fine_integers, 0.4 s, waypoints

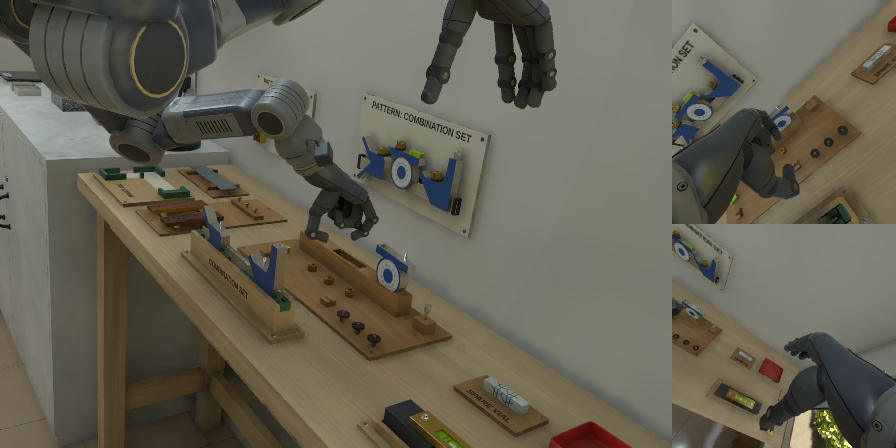R 411 -322 441, 0 0 -100, 100 0 0, 96, tips 15 -12 123, 21 106 124, 4 106 125, -13 107 122, -28 104 102. L 504 -8 139, 0 0 -100, -99 16 0, 25, tips 17 -19 107, 16 -74 108, 6 -44 74, -10 -41 65, -21 -39 60. Base. Camera -96 -798 534, 56 75 -34, 82 -56 12
41137,-32162,44129,-22207,-22206,45,9600,1496,-1205,12306,2111,10566,12424,395,10633,12532,-1254,10669,12163,-2813,10436,10222,50361,-766,13945,20358,-23875,-3,2455,1653,-1931,10720,1634,-7401,10793,625,-4372,7430,-971,-4056,6549,-2143,-3887,5956,0,0,0

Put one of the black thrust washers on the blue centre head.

41063,-32163,44152,-22209,-22207,55,9600,1492,-1200,12307,2112,10562,12425,393,10631,12533,-1256,10666,12164,-2814,10435,10224,52323,-1835,6377,19241,-24892,107,1916,1659,-2319,10626,1734,-7001,10793,625,-4376,7507,-976,-4055,6562,-2043,-3887,5956,-3,1,0
